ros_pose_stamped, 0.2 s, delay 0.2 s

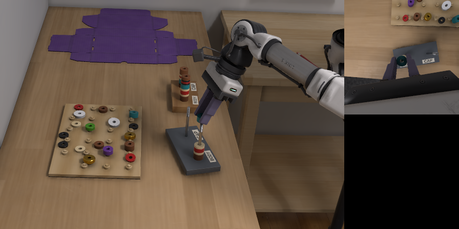R 599 163 144, 38 17 -91, 42 -91 0, 25. Base. Camera 570 1344 866, 7 -85 -52, -99 -12 6
pose: {position: {x: 0.5992, y: 0.1627, z: 0.1445}, orientation: {x: -0.954, y: -0.211, z: -0.210, w: 0.044}}
gripper: {position: 0.0251}
base: {forward: 0.0000, left: 0.0000, turn_left: 0.000}

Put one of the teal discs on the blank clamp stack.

pose: {position: {x: 0.5986, y: 0.1626, z: 0.1141}, orientation: {x: -0.954, y: -0.211, z: -0.209, w: 0.044}}
gripper: {position: 0.0191}
